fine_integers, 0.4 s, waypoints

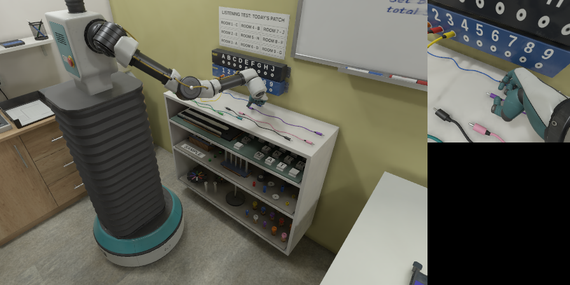R 581 -425 887, 4 42 -91, 100 6 7, 8, tips 18 30 107, 18 63 108, 6 44 74, -10 40 66, -21 39 59. Base. Camera -459 -1155 1549, 58 57 -58, 68 -73 -3
58096,-42528,88742,-19236,-20780,-4957,804,1766,3038,10669,1830,6326,10839,610,4357,7402,-983,4006,6578,-2111,3950,5900,0,0,0

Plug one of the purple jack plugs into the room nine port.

58530,-42521,87538,-19617,-20095,-5169,813,1783,3088,10724,1830,6319,10842,619,4386,7388,-987,3997,6577,-2158,3957,5856,4,-2,1
